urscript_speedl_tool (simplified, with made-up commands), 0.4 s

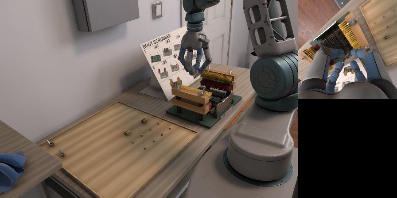R 157 386 955, 0 100 0, -86 0 51, 34, tips 0 -26 157, 28 0 158, 0 27 158, -27 0 157. Base. Camera 584, -4 47 88, 100 8 0

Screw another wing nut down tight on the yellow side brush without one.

speedl(in_tool([-0.194, -0.138, -0.047, 0.01, 0.01, -0.40]), a=5)
rq_move(200)
set_thumb([0.000, 0.000, 0.000])
set_index([0.000, 0.000, 0.000])
set_middle([0.000, 0.000, 0.000])
set_ring([0.003, 0.000, 0.001])
set_base([0.000, 0.000, 0.000])
